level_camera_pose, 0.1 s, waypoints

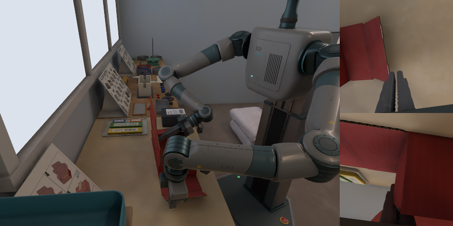R -38 591 898, -87 46 -16, 18 0 -98, 2. L 17 587 495, -4 98 21, 17 21 -96, 5. Base. Camera 644, 1 45 89, 100 -1 0
R491648474413546484518500402002 L504647374496598521517521404005 B500500500

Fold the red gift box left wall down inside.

R491649474413547484519500402000 L502647384491589544516545412009
